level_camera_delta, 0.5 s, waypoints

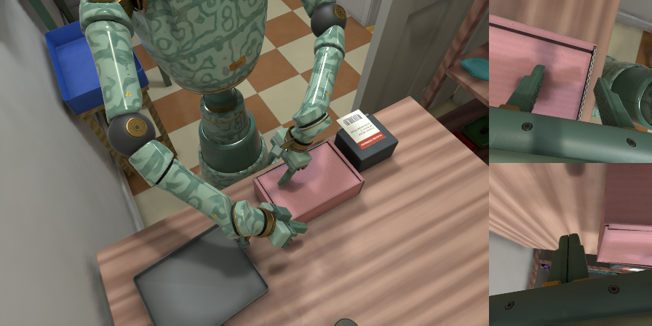R 74 831 306, 72 68 14, -44 29 85, 0. L 15 810 467, -43 89 -15, -48 -9 87, 61. Base. Camera 930, -8 85 52, 100 9 0

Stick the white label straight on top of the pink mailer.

R491460537517527509500 L544479556475491471500 B500500500
